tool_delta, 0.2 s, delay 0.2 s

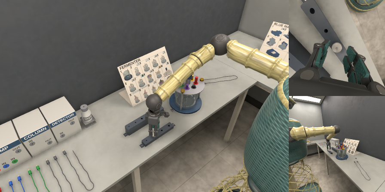R 26 1035 818, 1 100 -1, -21 0 -98, 48. Base. Camera 1112, -2 68 73, 100 3 0

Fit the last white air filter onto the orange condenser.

R500499532500499500500 B500500500
